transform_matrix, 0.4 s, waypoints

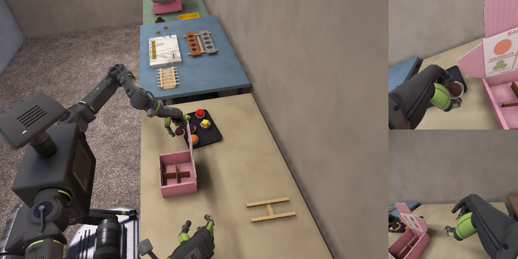R 492 -343 218, 13 86 -49, 97 0 26, 24, tips 15 20 124, 15 74 125, 6 44 74, -10 40 66, -21 39 59. L 486 140 107, 16 -24 -96, -97 -20 -11, 27, tips 14 -17 124, 15 -74 125, 6 -44 67, -10 -42 59, -22 -40 54. Base. Camera 481 -704 923, 6 72 -69, 98 -16 -8
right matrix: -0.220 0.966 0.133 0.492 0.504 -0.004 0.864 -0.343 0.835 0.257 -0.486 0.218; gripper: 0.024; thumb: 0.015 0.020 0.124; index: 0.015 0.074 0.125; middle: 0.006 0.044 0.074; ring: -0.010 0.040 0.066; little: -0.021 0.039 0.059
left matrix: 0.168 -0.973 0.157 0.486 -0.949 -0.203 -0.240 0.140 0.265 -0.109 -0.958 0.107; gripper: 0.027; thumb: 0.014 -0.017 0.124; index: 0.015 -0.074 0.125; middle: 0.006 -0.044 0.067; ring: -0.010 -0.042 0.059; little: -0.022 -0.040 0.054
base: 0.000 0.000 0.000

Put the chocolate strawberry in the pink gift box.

right thumb: 0.014 0.020 0.124; ring: -0.010 0.041 0.066; little: -0.021 0.039 0.060
left matrix: 0.412 -0.883 0.226 0.444 -0.882 -0.449 -0.144 0.053 0.229 -0.140 -0.963 0.117; gripper: 0.012; thumb: 0.015 -0.023 0.124; index: 0.016 -0.070 0.125; ring: -0.010 -0.041 0.060; little: -0.022 -0.040 0.053
